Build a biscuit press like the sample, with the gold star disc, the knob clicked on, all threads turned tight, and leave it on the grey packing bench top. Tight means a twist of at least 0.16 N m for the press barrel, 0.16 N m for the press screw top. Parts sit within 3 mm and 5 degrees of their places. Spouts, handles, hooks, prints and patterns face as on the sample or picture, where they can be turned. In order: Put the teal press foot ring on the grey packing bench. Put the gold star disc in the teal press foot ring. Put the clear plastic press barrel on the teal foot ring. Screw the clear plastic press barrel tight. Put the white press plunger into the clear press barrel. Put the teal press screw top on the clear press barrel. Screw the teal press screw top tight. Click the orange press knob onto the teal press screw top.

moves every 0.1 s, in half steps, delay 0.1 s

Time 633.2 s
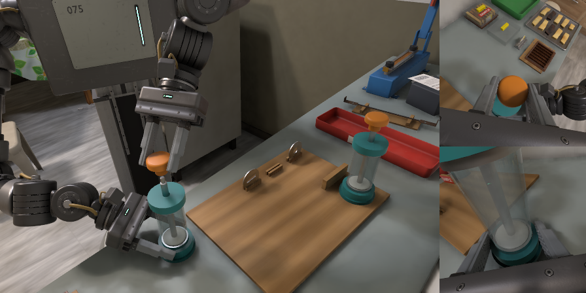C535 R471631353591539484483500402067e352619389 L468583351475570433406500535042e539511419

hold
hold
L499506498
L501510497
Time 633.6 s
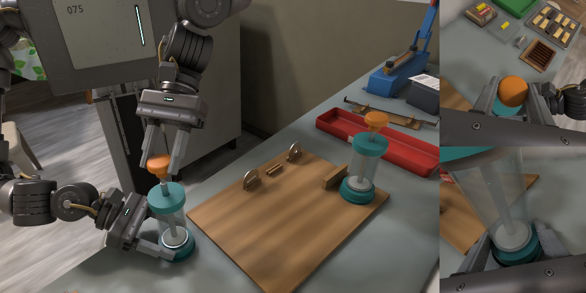C535 R471631353591539484483500402067e352619389 L468584351475570433406500535042e539511419

L501516497
L500516500
L500516500
L500514500e498504497
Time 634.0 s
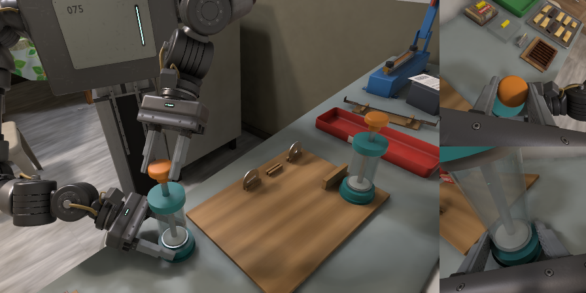C535 R471631353591539484483500402067e352619389 L468587350475570433406500535042e539514418

L500510500
hold
hold
hold
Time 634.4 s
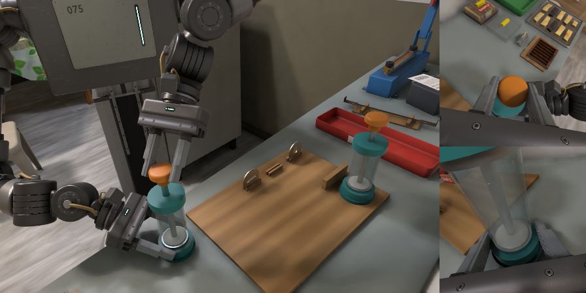C535 R471631353591539484483500402067e352619389 L468588350475570433406500535042e539514418

L500506500
L500510500
L501516502
L501520502
L502524499
L502526499
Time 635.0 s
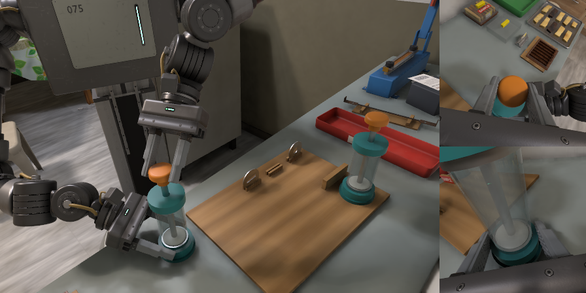C535 R471631353591539484483500402067e352619389 L467588351475569432406500534042e539515418

L502526499
L503526501503500498500
hold
hold
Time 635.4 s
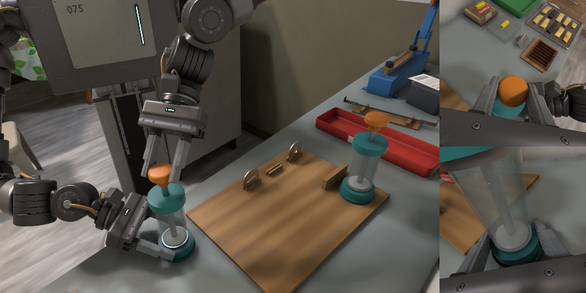C535 R471631353591539484483500402067e352619389 L467588350475568431406500534042e539515418

L502516499
L503504501
L502496499
L502488499
